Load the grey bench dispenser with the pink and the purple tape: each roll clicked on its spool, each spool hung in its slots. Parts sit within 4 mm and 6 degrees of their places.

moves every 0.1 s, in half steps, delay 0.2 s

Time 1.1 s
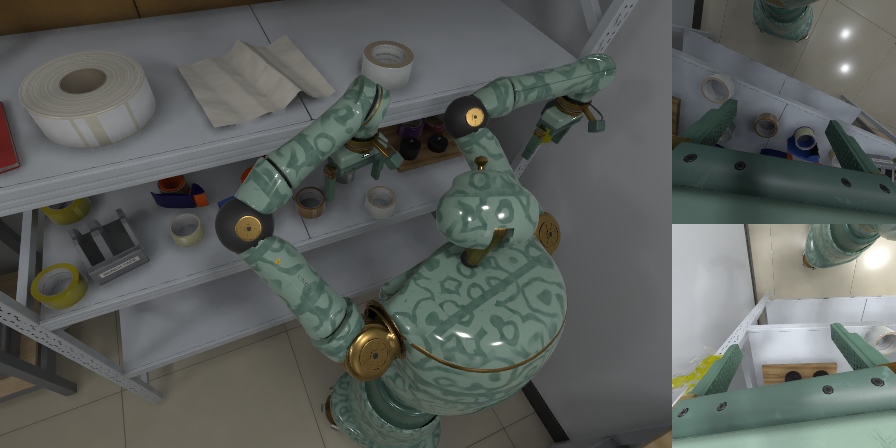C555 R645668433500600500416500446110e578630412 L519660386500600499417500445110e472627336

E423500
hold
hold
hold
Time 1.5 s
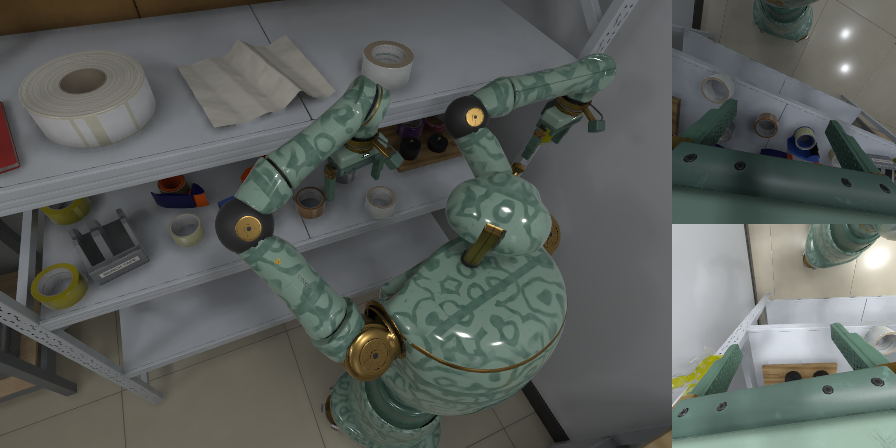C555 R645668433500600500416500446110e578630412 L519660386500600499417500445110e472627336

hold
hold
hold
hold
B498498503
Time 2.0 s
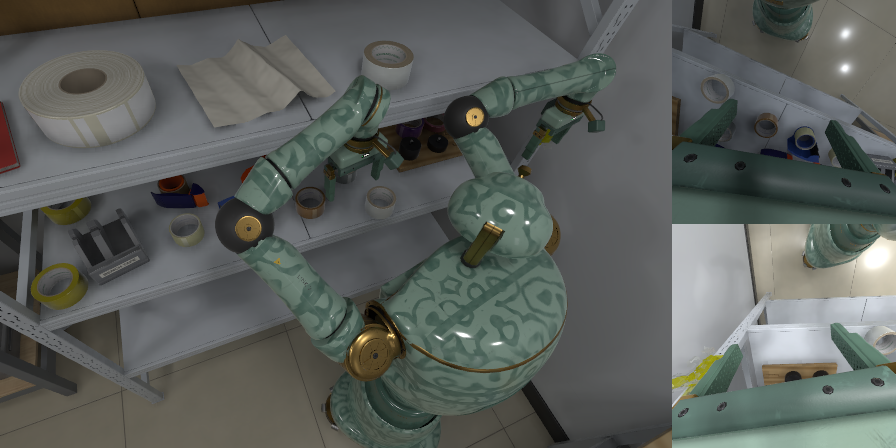C555 R645668433500600500416500446110e578630412 L519660386500600499417500445110e472627336

B490493514
R502500499 B481486528
B474481538
L507496493 B473481539
B478485531
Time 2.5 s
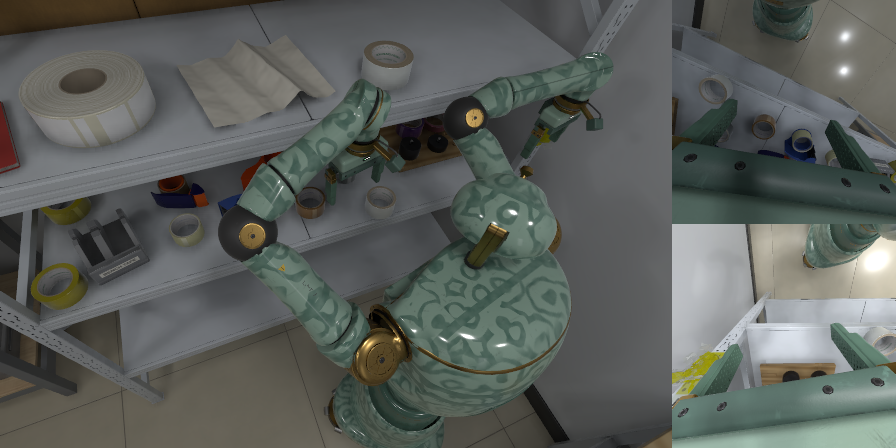C555 R645668434500600500418500442110e579630410 L520660382501600499419500442110e476627330

B488492517
hold
hold
hold
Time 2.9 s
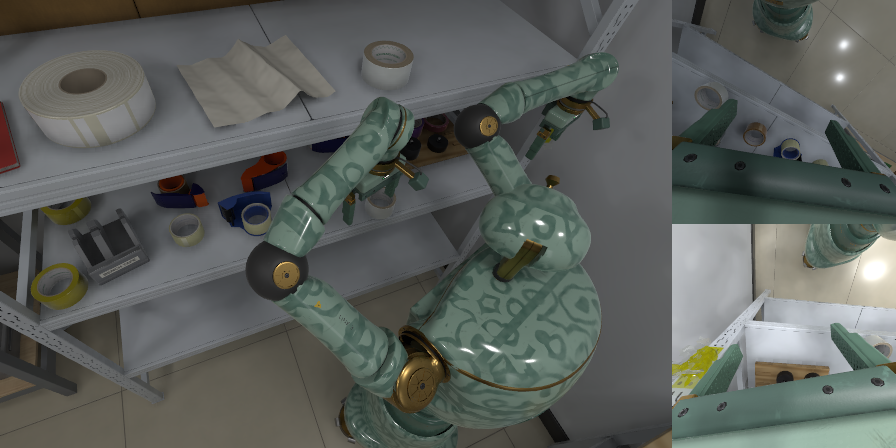C555 R647668435500600500424500435110e582630406 L527659372500600500424500435110e486627317

hold
L505498497
hold
hold
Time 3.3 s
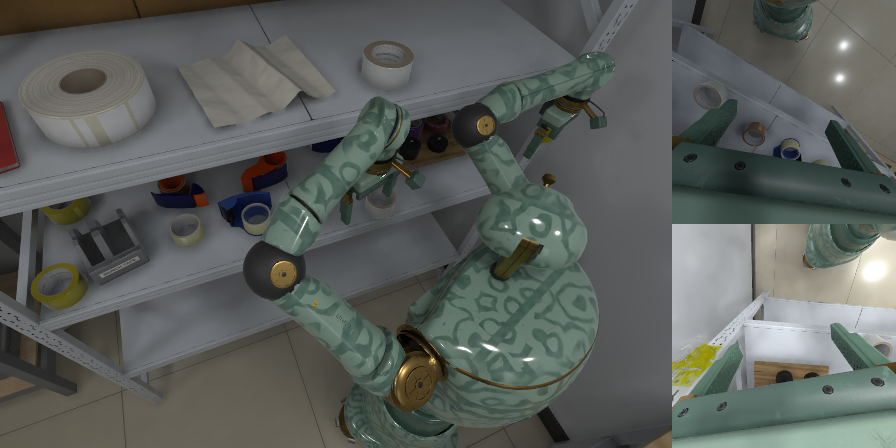C555 R646668435500600500424500436110e582630406 L526660372500600499424500435110e486627317

hold
hold
R500518504504492498500
R496540513508480494500
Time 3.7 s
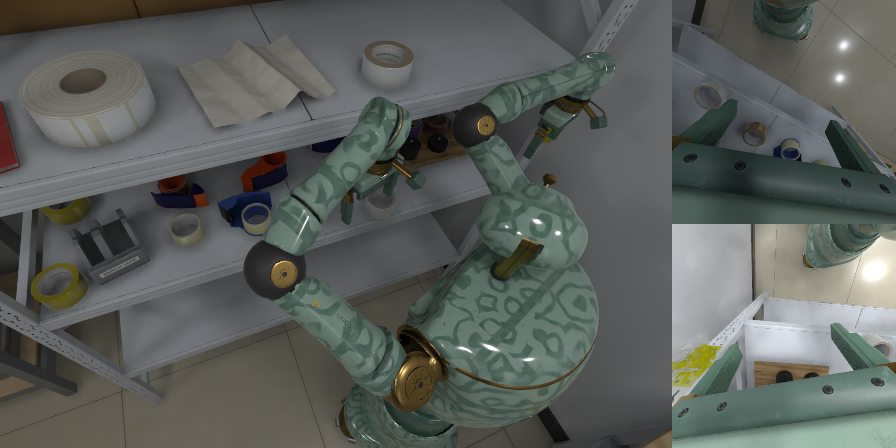C555 R646668435500600500424500436110e581630406 L526660372500600499424500435110e486627317

R489568523515466490500
R485588532520454486500
R482600540520446483500
R480602548521440480500
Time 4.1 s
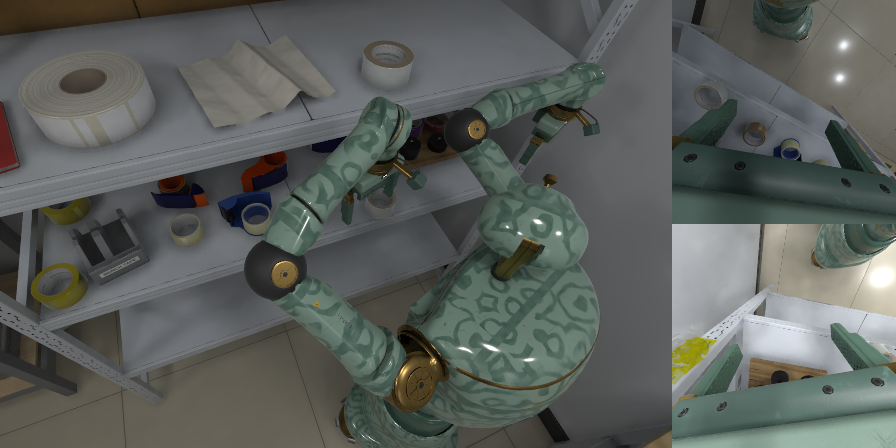C555 R645676438503600506433507426110e577635407 L526660372500600499424500435110e486627317

R478594554521436480500e460600509
R476584559520434478500e466626517
R476574564518434478500e479634520
R477562565517434476500e490622512
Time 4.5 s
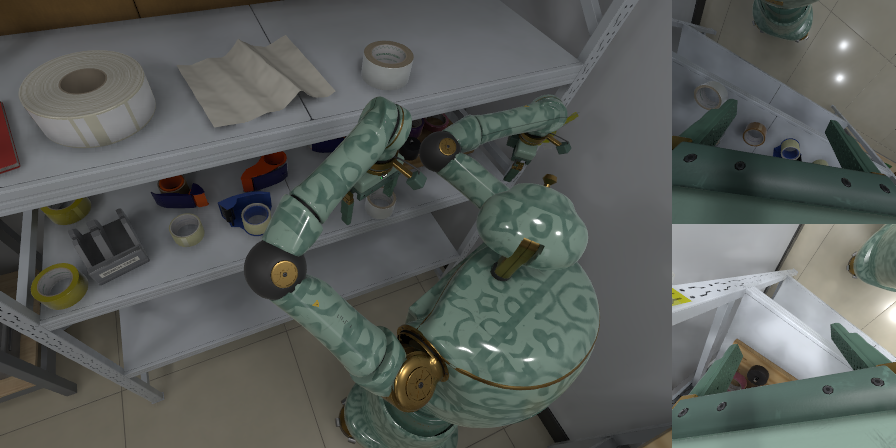C555 R641697447510597524471526408110e568653408 L526660372500600499424500435110e486627317

R476550568515434477500e500608509
R475540571514434475500e508606507
R475532575512434476500e521608514
R475526580512434476500e535604520
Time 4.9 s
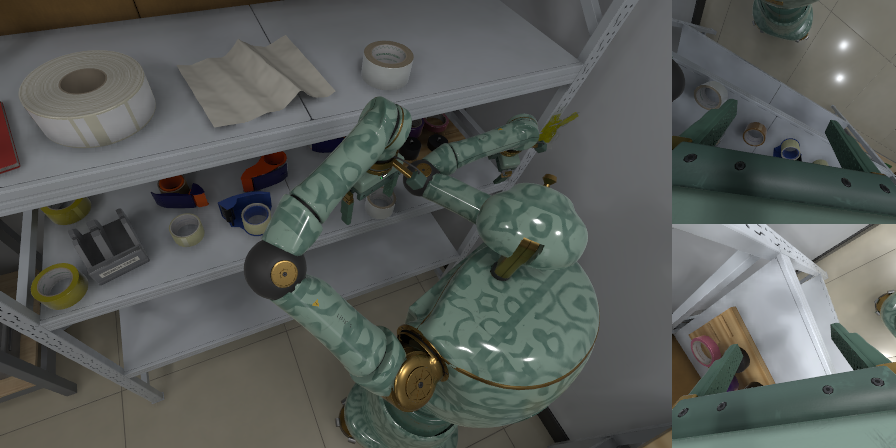C555 R635711463511590542527538412110e566684411 L526660372500600499424500435110e486627317

R476516582511434477500e539580523
R475510584510432475500
R475502584511432477500
R475496587511432477500
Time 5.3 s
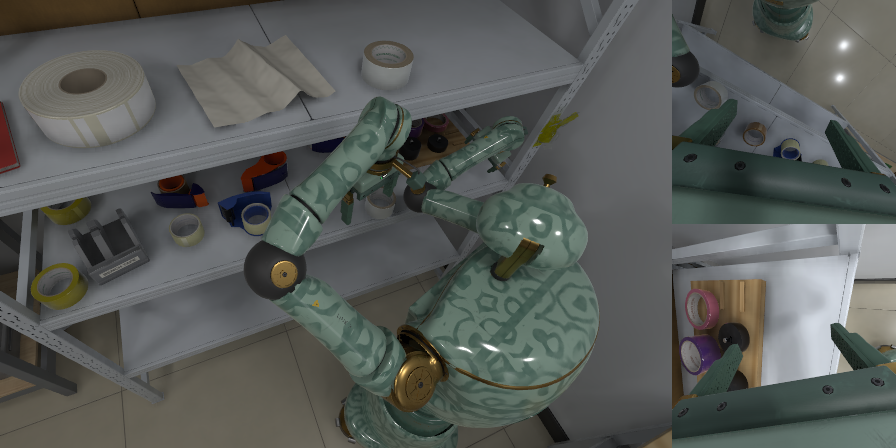C555 R631716479505585552571534438110e573700416 L526660372500600499424500435110e486627317

R475490589512432478500
R477486588511432481500
R479482587513432482500
R479480587515432486500
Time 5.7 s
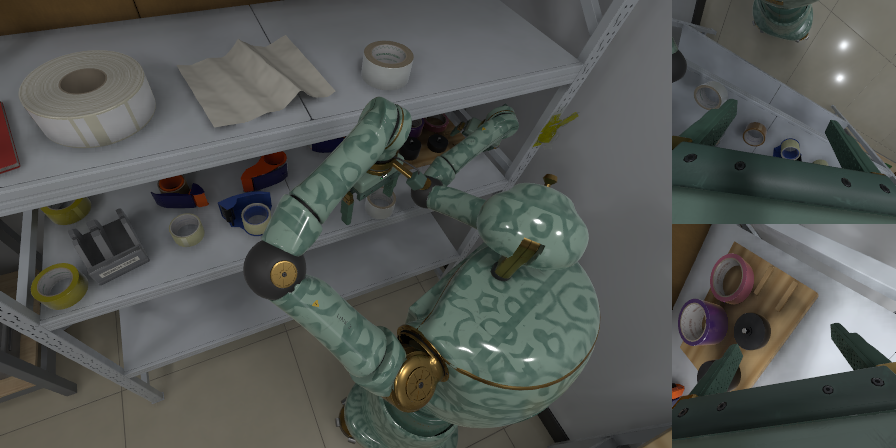C555 R626716495494582557594523476110e578700422 L526660372500600499424500435110e486627317

R481480586517430489500
R482484583519430493500
R483490578524432499500
R487498572528434506500
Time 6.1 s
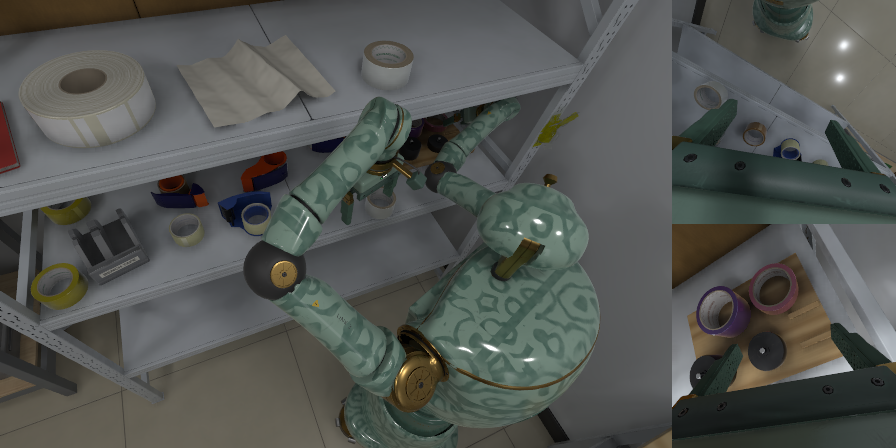C555 R621713515472578556594511532110e592695435 L526660372500600499424500435110e486627317

R492508560530442511500
R497518547530454514500
R499520530525468514500
R501516515520478512500
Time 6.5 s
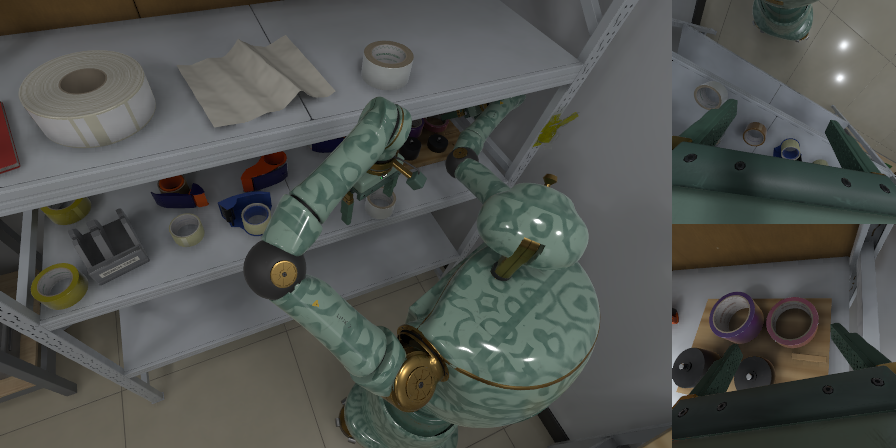C555 R619713528448568552574505568110e605692442 L526660372500600499424500435110e486627317

R501508506511488508500
hold
hold
hold
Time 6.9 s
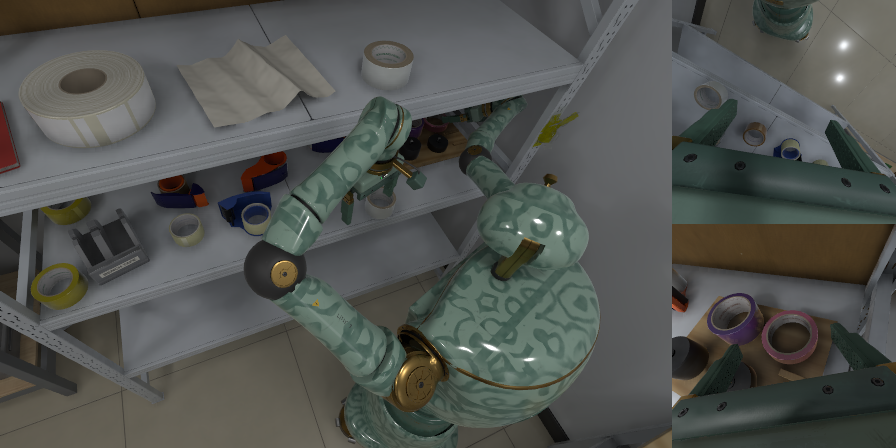C555 R619717532434556550560500580110e614693445 L526660372500600499424500435110e486627317

hold
R490514507
R481530516
R472544523
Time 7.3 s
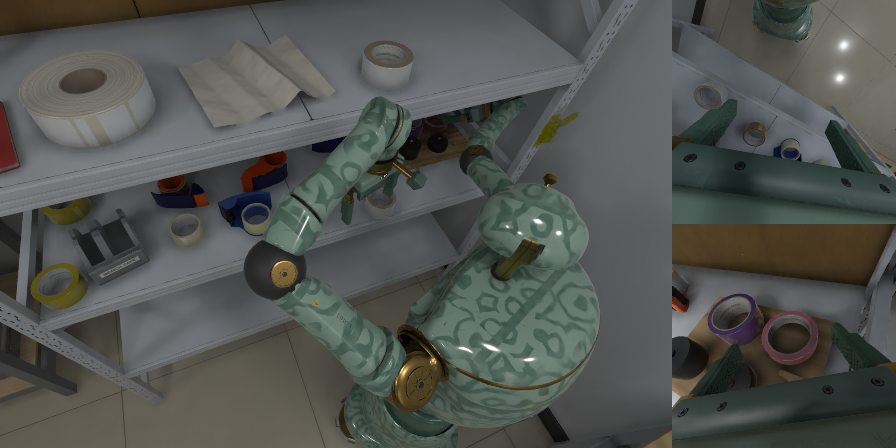C555 R619717532434556550560500580110e614693445 L526660372500600499424500435110e486627317

R469552527
R472552523
R478546518
R484538513
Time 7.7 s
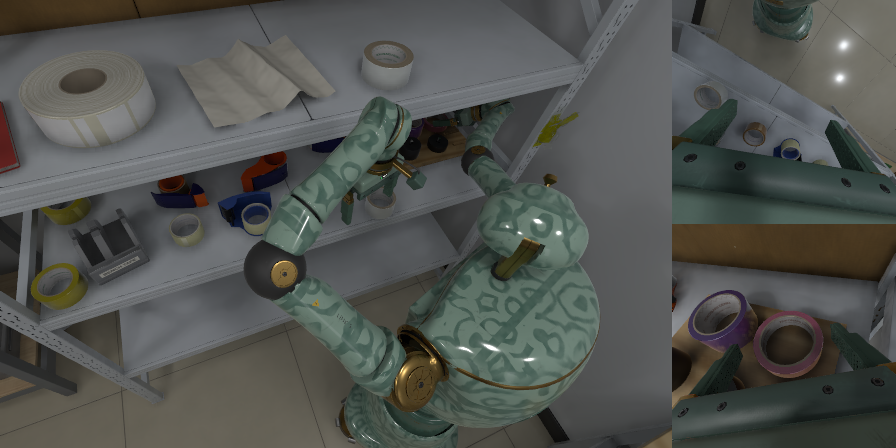C555 R613727537434556550560500580110e616694445 L526660372500600499424500435110e486627317

R488532508
R493518504
hold
R500498500502500499500
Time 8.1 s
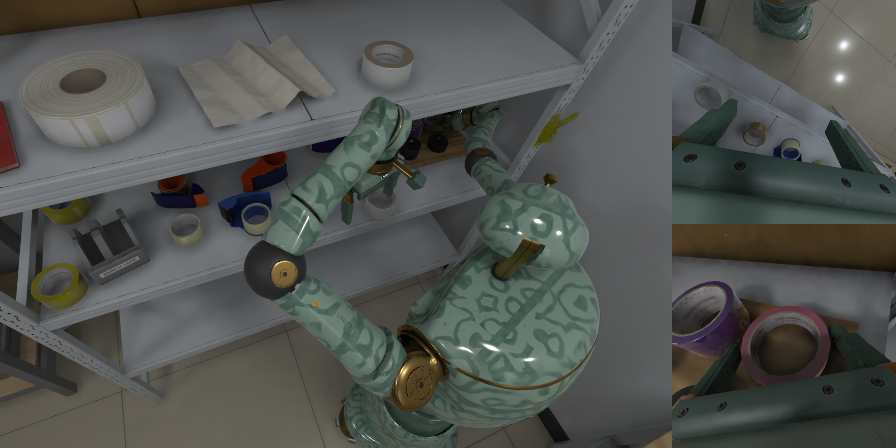C555 R610735540434556550560501580110e619696446 L526660372500600499424500435110e486627317

R502498499502500499460
R502498499500500500460
R499498498500500500460
R499498498500500500490
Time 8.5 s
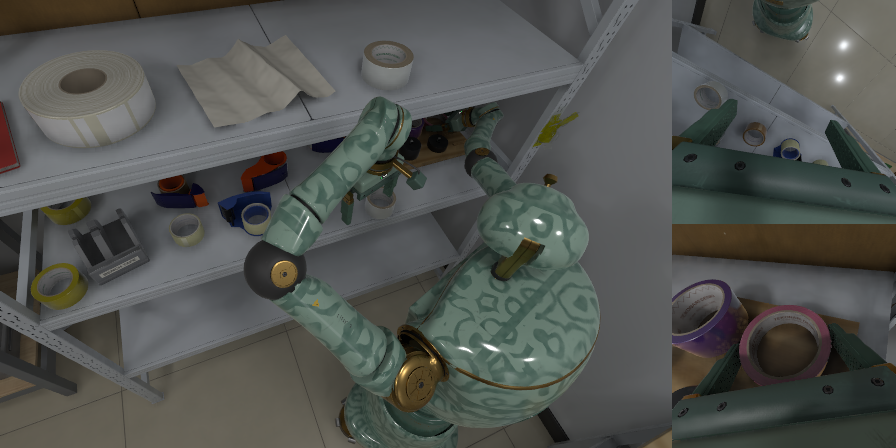C555 R610735540434556550560500580098e619696445 L526660372500600499424500435110e486627317

R500498500500500500490
R502498499500500500490
hold
hold
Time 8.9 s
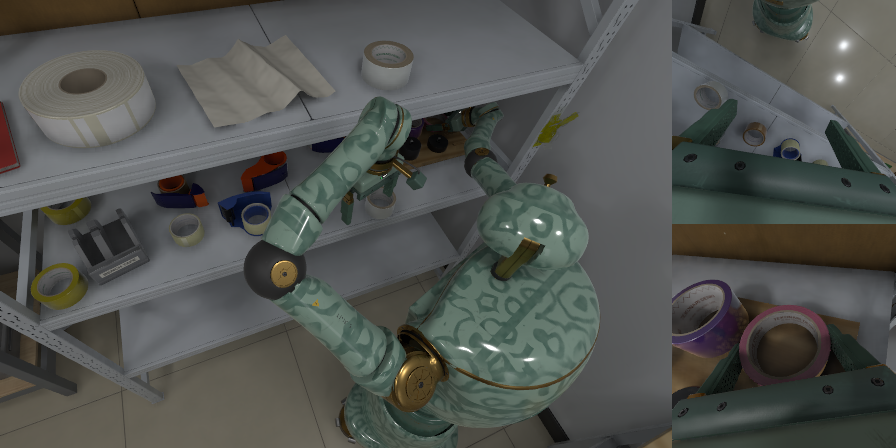C555 R610735540434556550560500580098e619696445 L526660372500600499424500435110e486627317

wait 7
R501480497
R501462497
R500440491
R499428480
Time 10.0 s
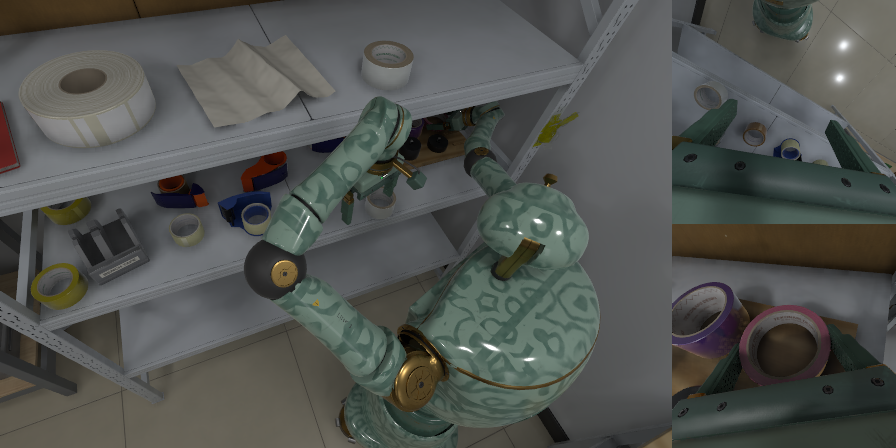C555 R610733540434556550560500580098e618696445 L526660373500600499424500435110e486627317

R496436453500502500500
R493460425498504501500
R491482406498504501500
R490494400498504501500e423544454
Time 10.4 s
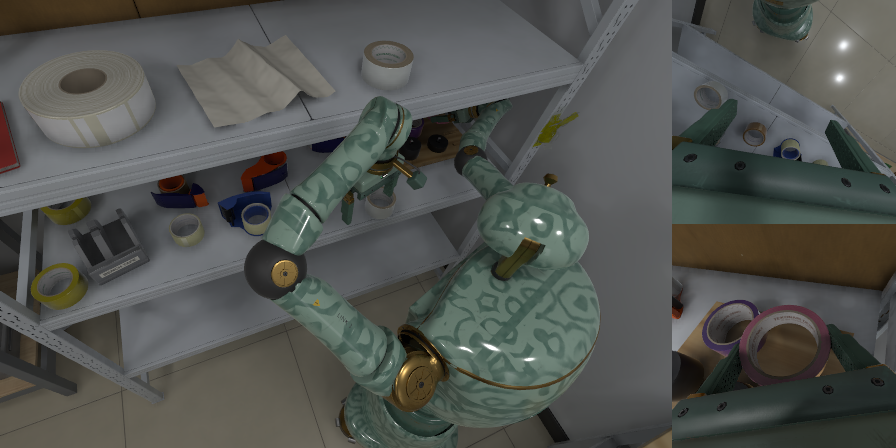C555 R609720531435556552562499578098e605695442 L526660372500600499424500435110e486627317

R491504406498504501500
R491510417
R495520446500500500500
R497528472
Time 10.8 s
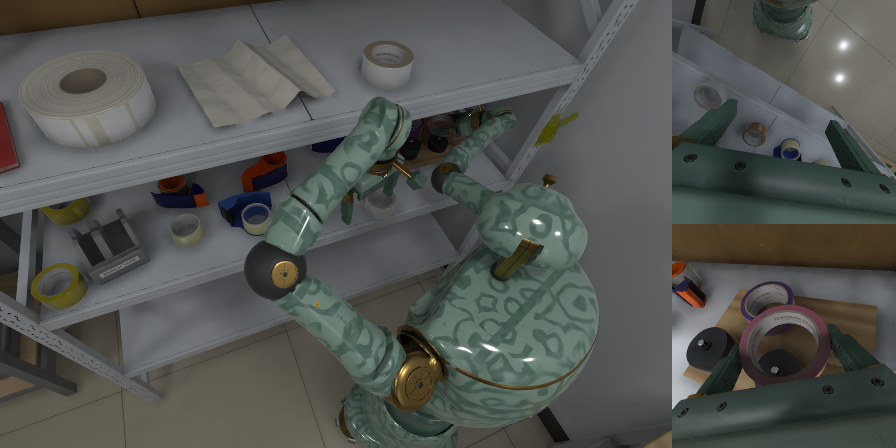C555 R608719514437556554565500576098e594702434 L526660372500600499424500435110e486627317

R500522491498500501500
hold
hold
R501498497
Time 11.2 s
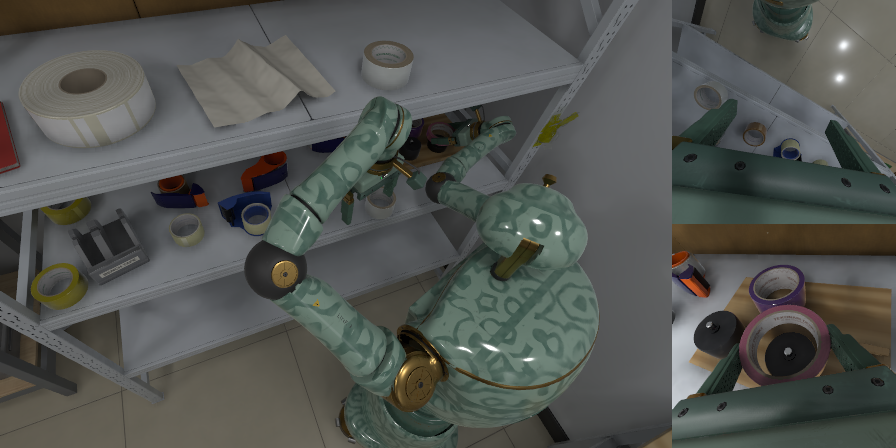C555 R607723509437556554565500576098e590707430 L526660373500600499424500435110e486627317

R501502497
R500514500
R500526500503500501500
R500532500
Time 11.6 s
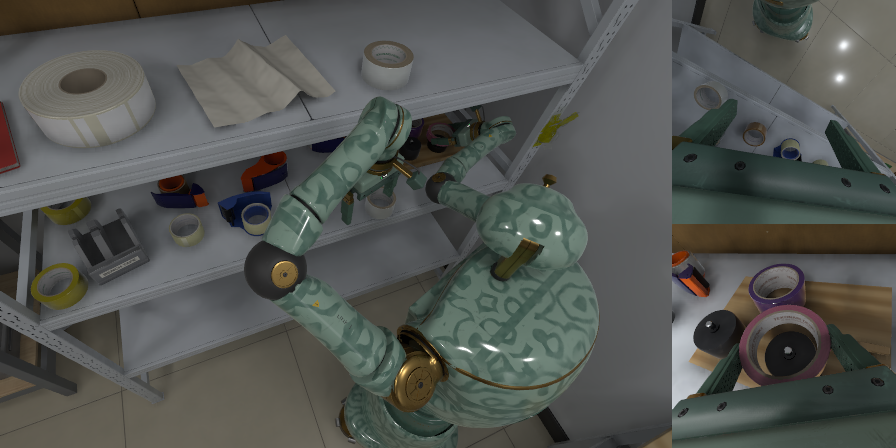C555 R607724509437556554565500576098e590707430 L526660372500600499424500435110e486627317

R500530500
R500532500
R501534497
R501530497
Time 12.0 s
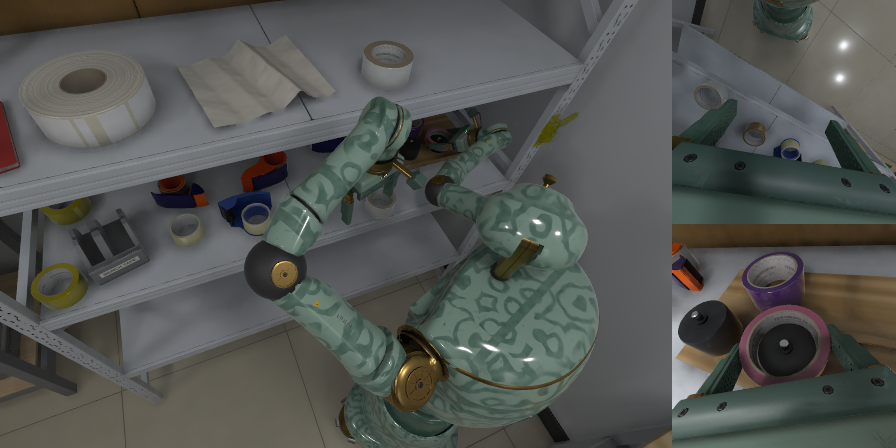C555 R607730509437555554565499576098e590709429 L526660372500600499424500435110e486627317

R500522500499500498500
R500518500
R500524500496500497500
R500530500
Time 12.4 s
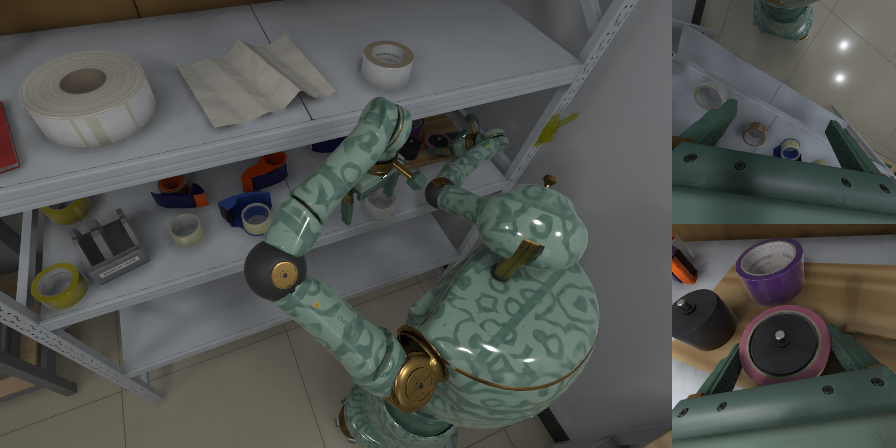C555 R607735509437555554565499576098e590710428 L526660372500600500424500435110e486627317

R500532500
R500534500
hold
hold
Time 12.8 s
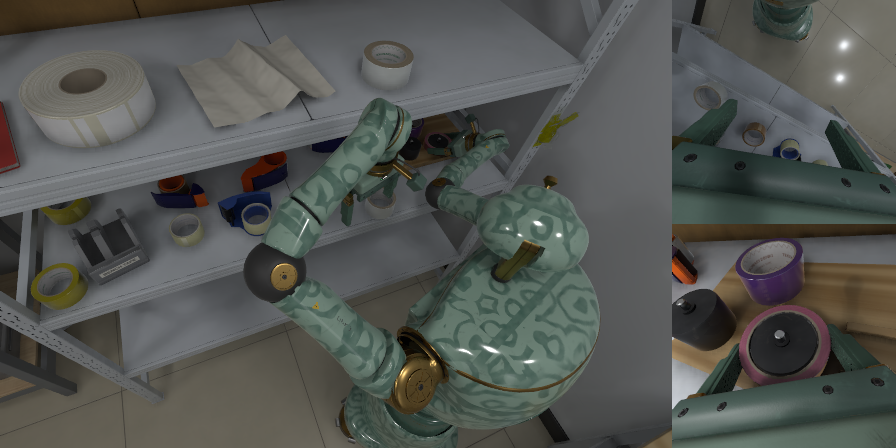C555 R607735509436554555565499576098e591711428 L526660371500600500424500435110e486627317

R500514500
R500490500e496490502
R500452500494500496500e495476507
R495416498491504500500
R478416493477518512500
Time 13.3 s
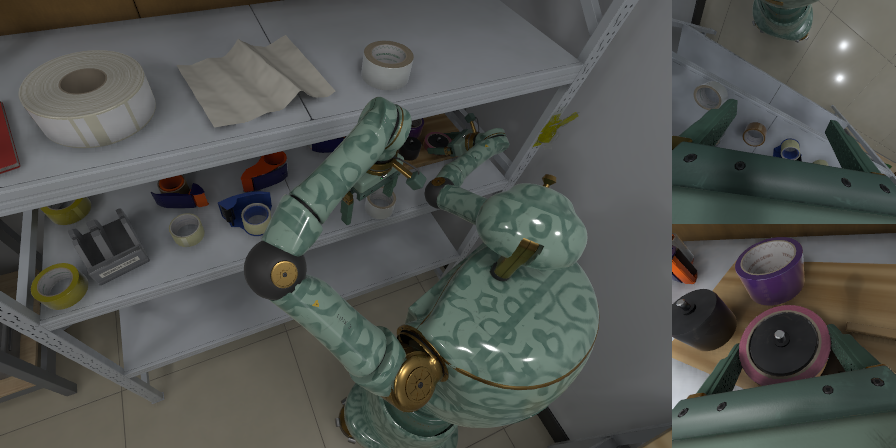C555 R607732509437557553565500576098e590709429 L526660373500600499424500435110e486627317

R458438492460530523500
R446456496451536527500
R444464495449538528500
R445468494449538528500
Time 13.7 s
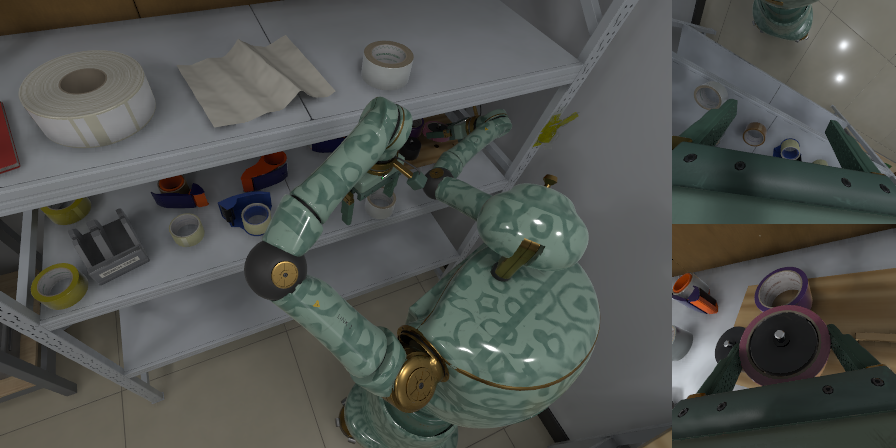C555 R600718508439562550576527560098e584698429 L526660372500600499424500435110e486627317

R446468491448538526500
R447468493450540525500
R444470492449542524500
R444470492451542523500
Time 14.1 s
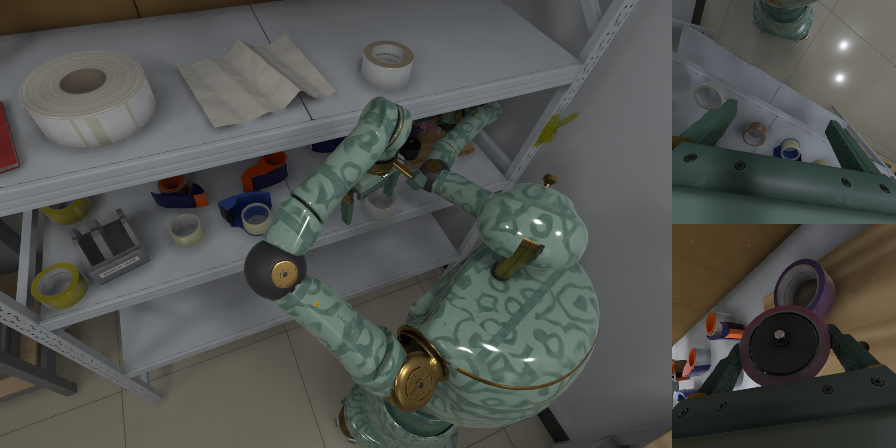C555 R590712507440567544580554527098e580691427 L526660372500600499424500435110e486627317

R446468491450544521500
R446468491450546521500
R446470491450546521500
R445476494452546520500
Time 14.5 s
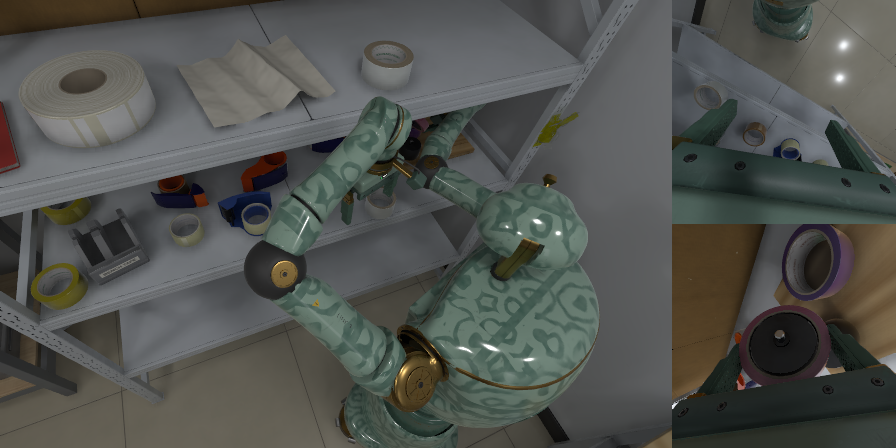C555 R578706506441572537571568480098e576684424 L526660372500600499424500435110e486627317

R445480494453546517500
R443488493452548515500
R442492491452548515500
R440500492453550513500
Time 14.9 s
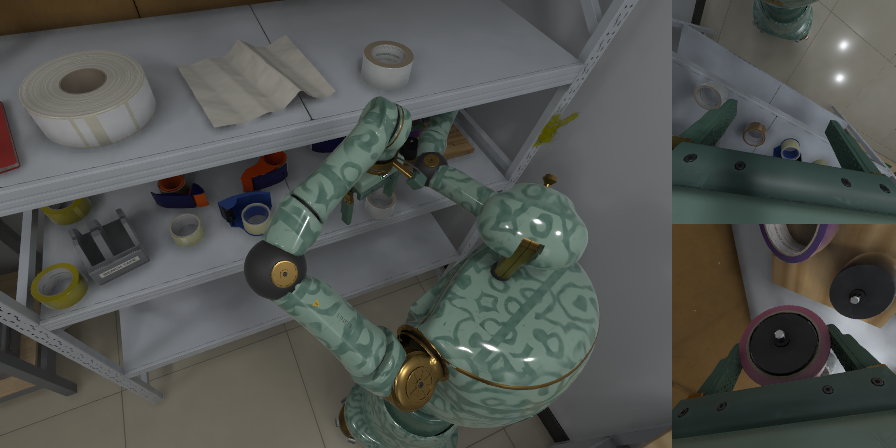C555 R566702505443577530548561437098e574680422 L526660372500600499424500435110e486627317

R438504493454552510500
R438506493454552510500
R440506492454550512500
R445506494459546512500
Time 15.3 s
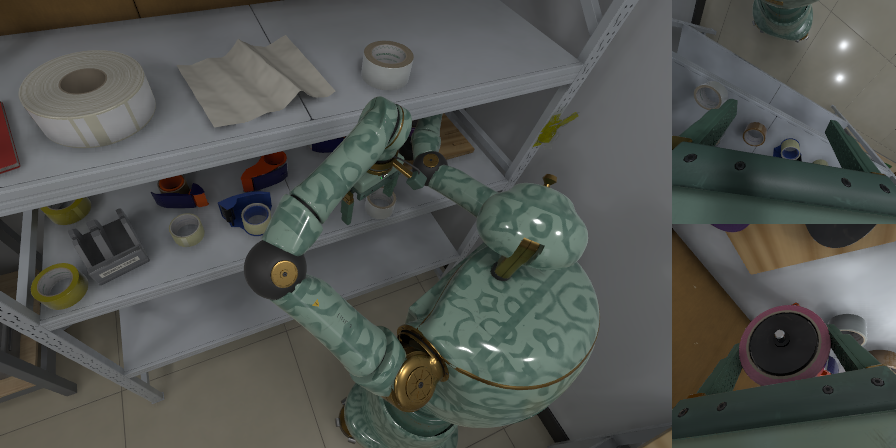C555 R552703503447582521511532406098e573678422 L526660372500600499424500435110e486627317

R453504495462540510500
R464500496472532507500
R475500495480522505500
hold
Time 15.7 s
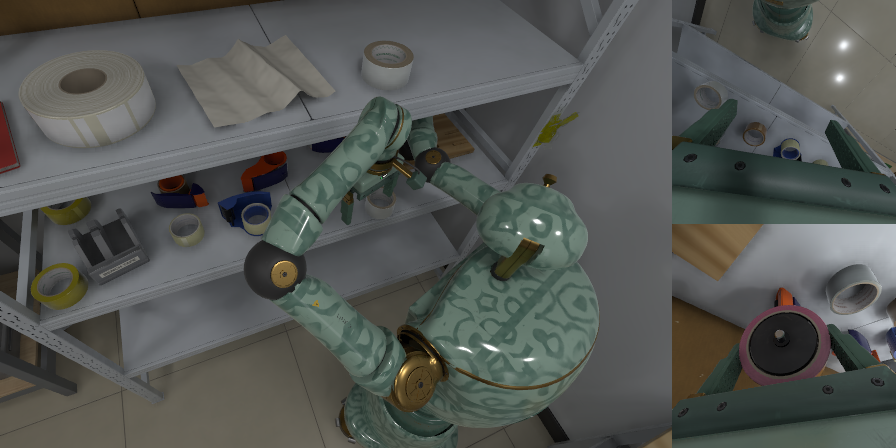C555 R542704502447583515483507402098e574677423 L526660372500600499424500435110e486627317

R497498499
hold
R502498499500502500500
hold
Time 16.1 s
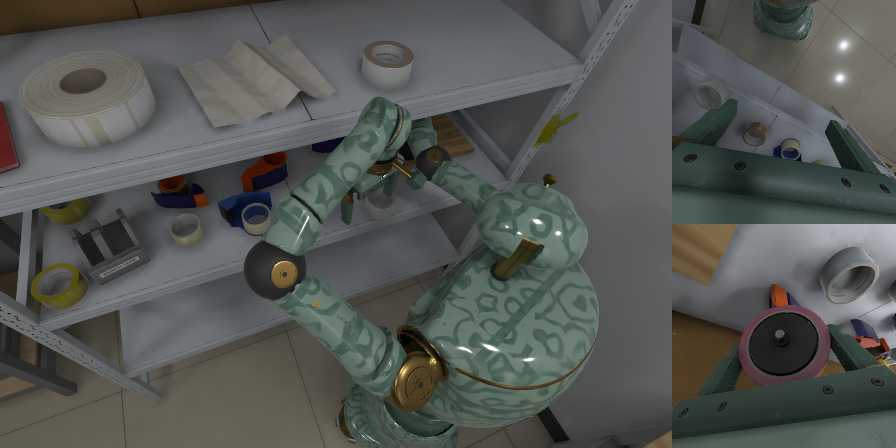C555 R540705502446583513477501403098e575676424 L526660372500600499424500435110e486627317

hold
hold
B501501502
B503502505
B505503510
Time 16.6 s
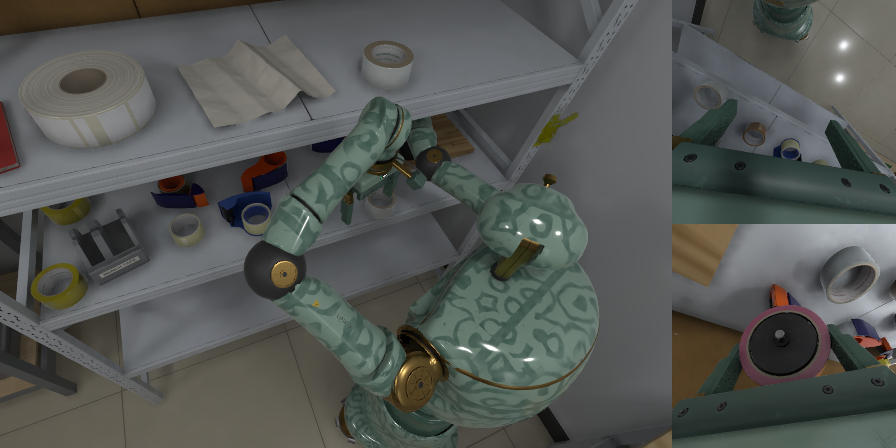C555 R540705502447583514476501403098e575676424 L526660372500600499424500435110e486627317

B507503514
B509505518
B511506521
B513507525
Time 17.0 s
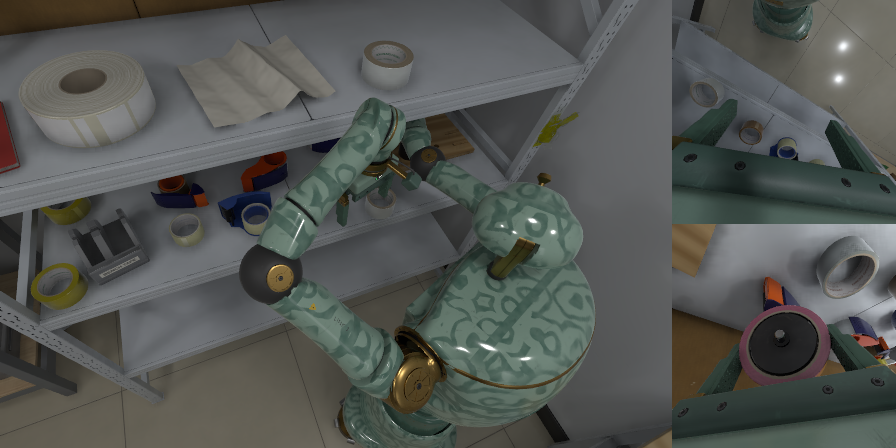C555 R533705501446583513478501402098e570676424 L523660371500600499426500433110e484627315

B515508528
B517509532
B519510535
R499498498 B520511538
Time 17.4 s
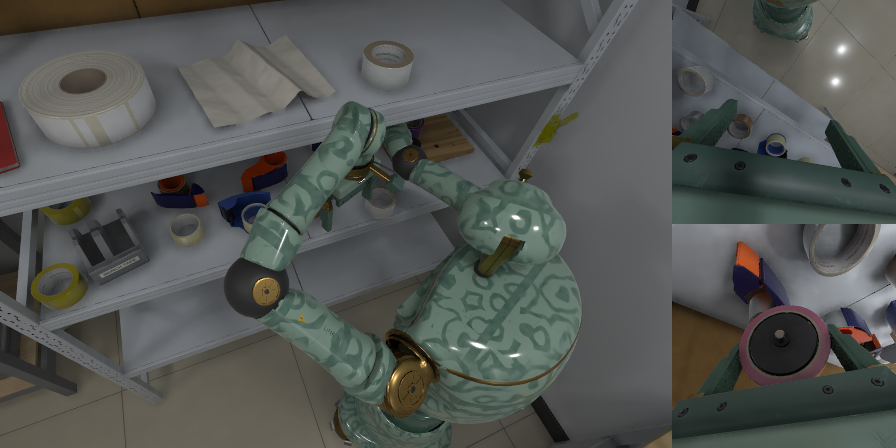C555 R515705498446583509485501401098e557676424 L514660368500600499431500428110e479627309

B521512540
B522513543
B523514545
B524514547
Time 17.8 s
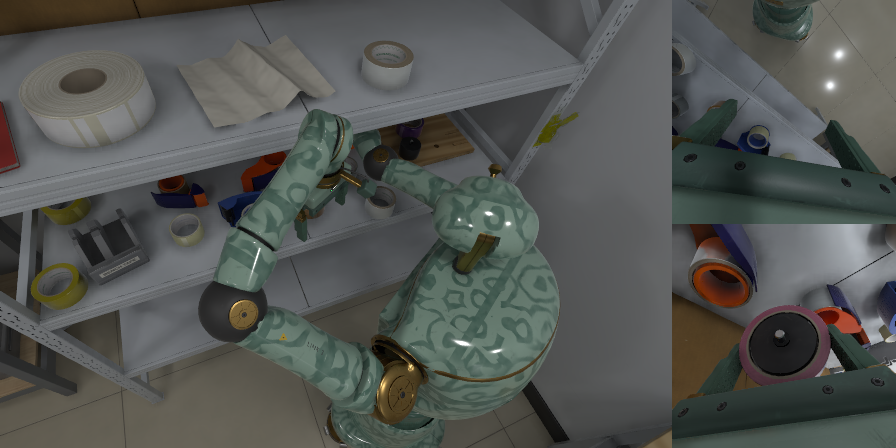C555 R487705491445583503496501400098e537676422 L500660362500600499439500421110e472627300

B525514548
B525515549
B526515550
B526515550
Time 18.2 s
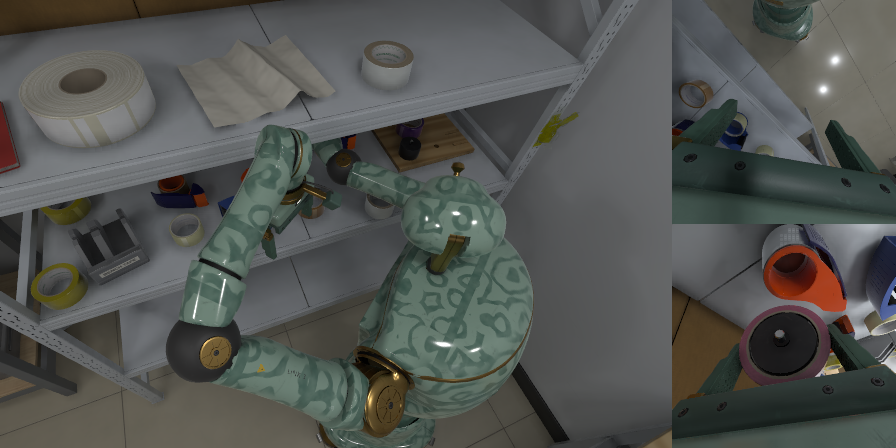C555 R454705479445583495510501400098e513676417 L484660352501600499450500413110e465627287

B526515551
B526515550
B526515550
B525515549
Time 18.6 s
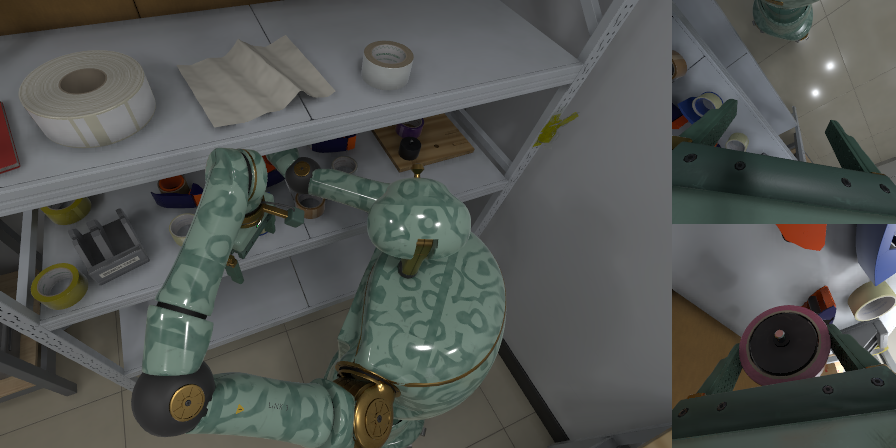C555 R420705460446583487524501403098e488676407 L469660339501600500463500407110e459627272

B524514548
B524514546
B523513544
B522512542
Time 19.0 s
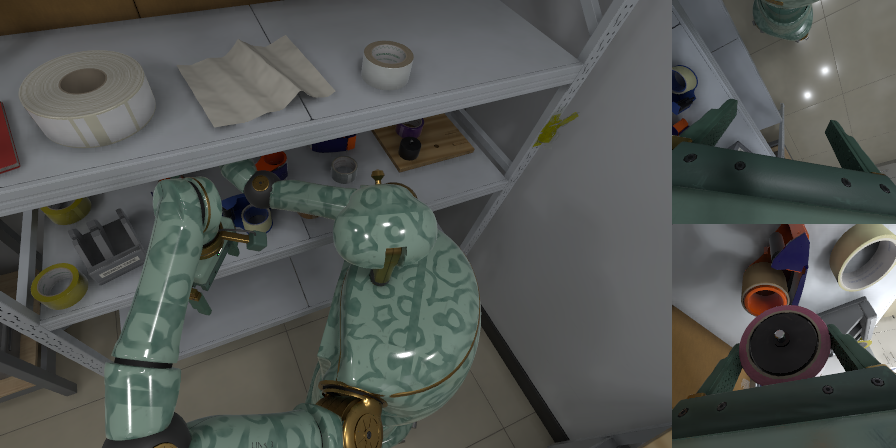C555 R391705437449584480538501407098e465676395 L456660325501600500477500403110e456627256

B521512540
B519511537
B517510534
B516509531
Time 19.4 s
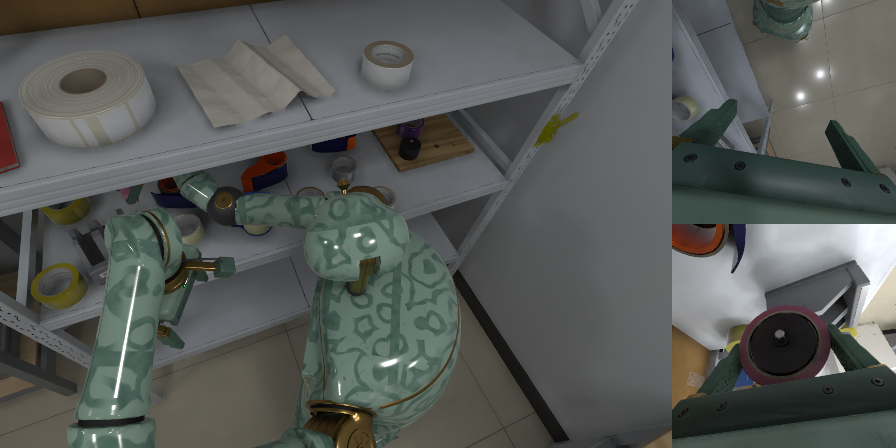C555 R365705412452584473550501413098e443676378 L445660309501600500491500400110e455627240

B515508527
B512506523
B510505520
B508505516
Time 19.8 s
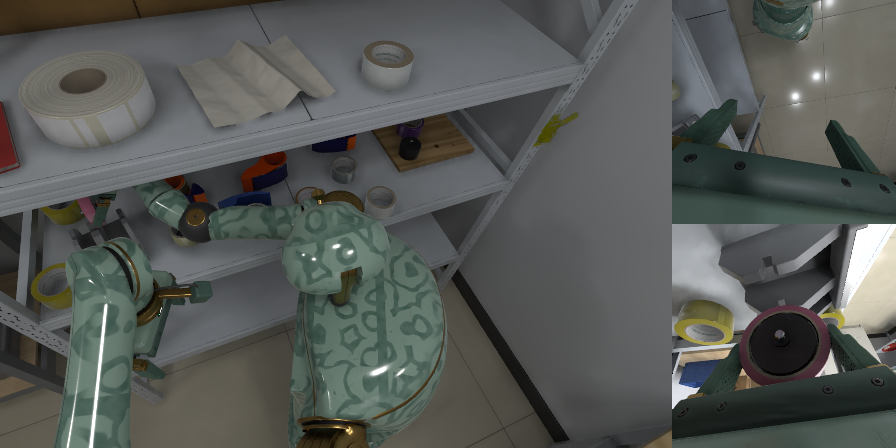C555 R351705394455584469557501418098e432676368 L440660298501600500499500400110e455627231

B507504512
B505502508
B502501505
R501498503498500499500
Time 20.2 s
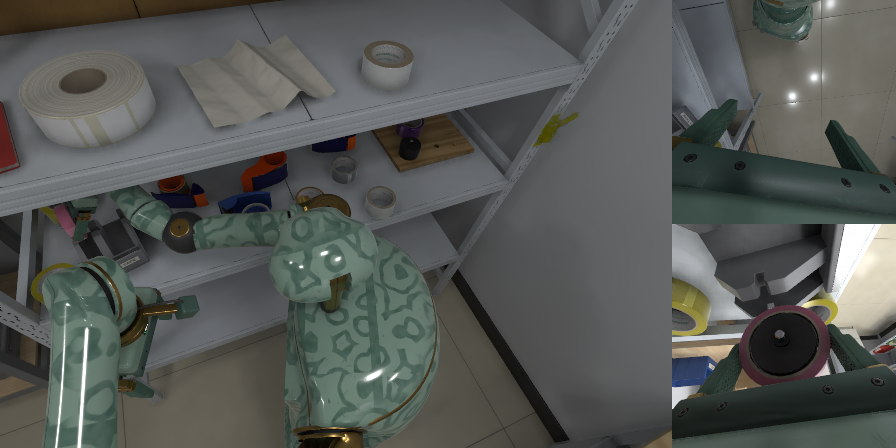C555 R345705385456583467561501420098e428676363 L438660293501600500503500400110e455627227

hold
hold
hold
R497504516501502498500
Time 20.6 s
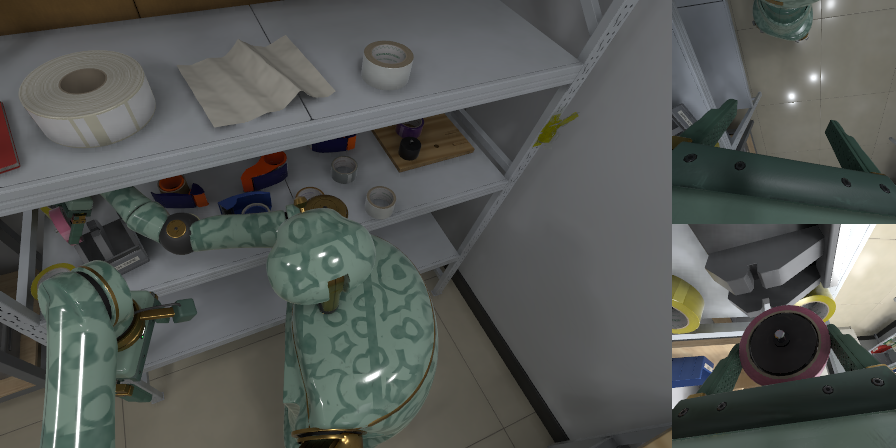C555 R344704383456583466561500421098e427676363 L437660292501600500504500400110e456627226

R496510531
R497524530501502498500
R498540519
R498552508
